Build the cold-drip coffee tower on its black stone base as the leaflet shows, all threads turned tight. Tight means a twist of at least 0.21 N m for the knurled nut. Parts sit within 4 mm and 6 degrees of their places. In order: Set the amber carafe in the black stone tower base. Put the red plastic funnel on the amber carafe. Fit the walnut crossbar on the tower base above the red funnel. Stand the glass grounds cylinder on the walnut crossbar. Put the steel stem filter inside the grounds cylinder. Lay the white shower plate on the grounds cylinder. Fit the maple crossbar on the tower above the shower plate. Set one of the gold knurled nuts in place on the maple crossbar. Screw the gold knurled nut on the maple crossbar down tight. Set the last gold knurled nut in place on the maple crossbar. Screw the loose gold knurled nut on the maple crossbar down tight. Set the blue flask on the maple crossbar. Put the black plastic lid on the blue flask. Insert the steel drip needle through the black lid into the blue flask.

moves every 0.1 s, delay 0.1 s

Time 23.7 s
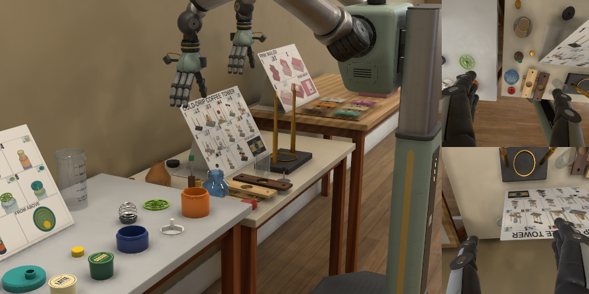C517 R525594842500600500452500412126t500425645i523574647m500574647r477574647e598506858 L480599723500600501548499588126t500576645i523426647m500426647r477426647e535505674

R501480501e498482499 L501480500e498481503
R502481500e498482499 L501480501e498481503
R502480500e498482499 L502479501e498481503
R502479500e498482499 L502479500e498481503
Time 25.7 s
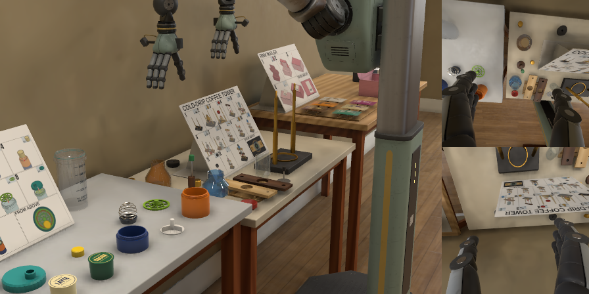C517 R512581844500600500451500413126t500425645i523574647m500574647r477574647e586491860 L465586726500600501549499587126t500576645i523426647m500426647r477426647e519490675

hold
hold
hold
hold
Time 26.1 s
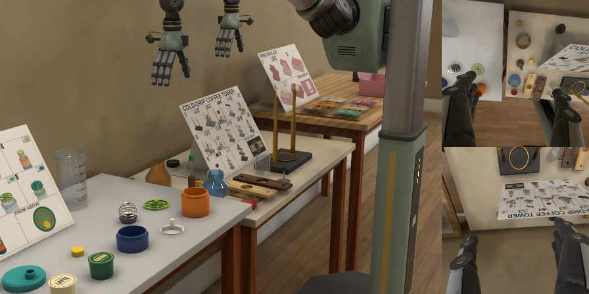C517 R512581845500600500450500413126t500425645i523574647m500574647r477574647e585492859 L465586726500600501549499587126t500576645i523426647m500426647r477426647e519491676

hold
hold
hold
hold
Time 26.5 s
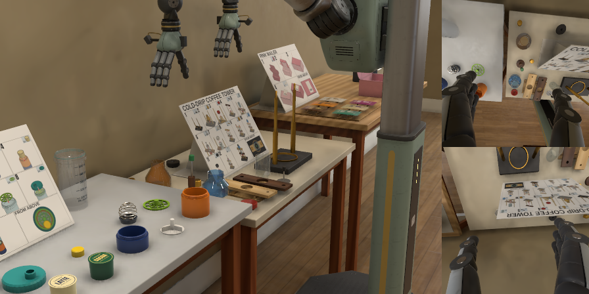C517 R513581844500600500450500413126t500425645i523574647m500574647r477574647e585491859 L466586726500600501549499587126t500576645i523426647m500426647r477426647e519490675

L499500499
L499499497500499500500
L500497494500498501500
L501494492501497501500
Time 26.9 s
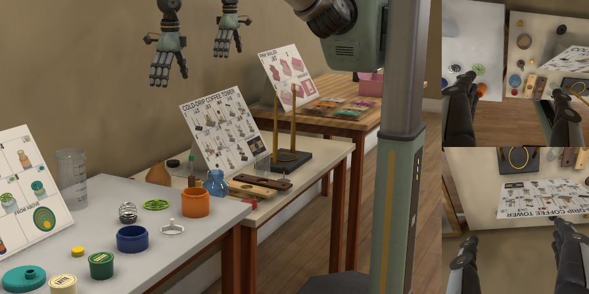C517 R512581844500600500450500413126t500425645i523574647m500574647r477574647e585492859 L464586724500600501548499588126t500576645i523426647m500426647r477426647e519491675

L501493490501496501500
R502499500 L500493487501495501500e505497495
L499493485501494501500e506497494
L500493483501493501500e507499491
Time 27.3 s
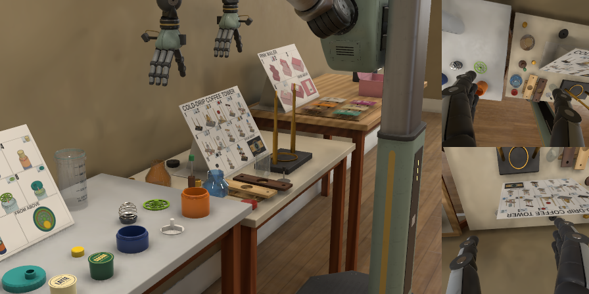C517 R512581844500600500450500413126t500425645i523574647m500574647r477574647e585492859 L464583719498600503541498591126t500576645i523426647m500426647r477426647e522490670

L501493481502493501500e508500489
L501493480502492501500e509500487
L502493479503491501500e509501486
L503494478503491500500e510502485
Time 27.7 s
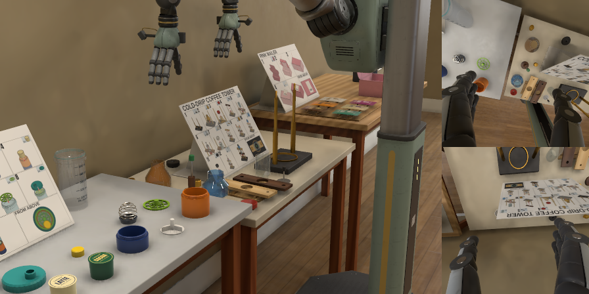C517 R512581844500600500450500413126t500425645i523574647m500574647r477574647e585491859 L463580710496600506530495595126t500576645i523426647m500426647r477426647e527490663

L504495477503491500500e511504484
L504496477504490500500e512506483
L505498478505490500500e512507482
L507500479505490499500e512509482
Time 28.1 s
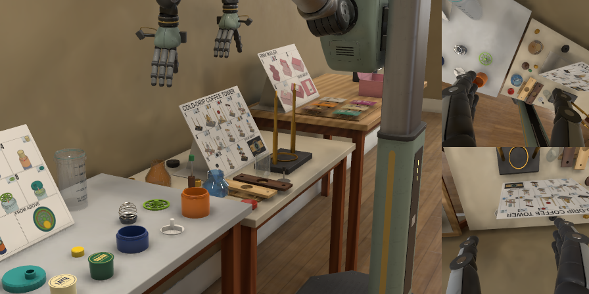C517 R512581844500600500450500413126t500425645i523574647m500574647r477574647e585492859 L464579699495599512515488598126t500576645i523426647m500426647r477426647e534493654

L509501481505490499500e512511482
L509503483506490498500e512513482
L510506485507490498500e511515482
L511509489508490497500e510517483
